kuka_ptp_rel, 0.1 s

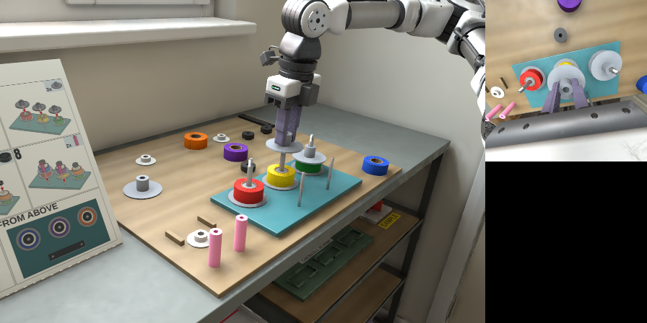R joints 59 106 -80 128 106 -87 69, 612 48 122, 5 -1 -100, 2 -100 1, 22. Torso joints 563. Base. Camera 185 676 404, 59 -70 -41, -74 -67 7

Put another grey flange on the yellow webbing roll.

PTP_REL {A1 -0.25, A2 -0.41, A3 -0.83, A4 0.21, A5 -0.84, A6 0.40, A7 0.30}
GRIP(12.8)
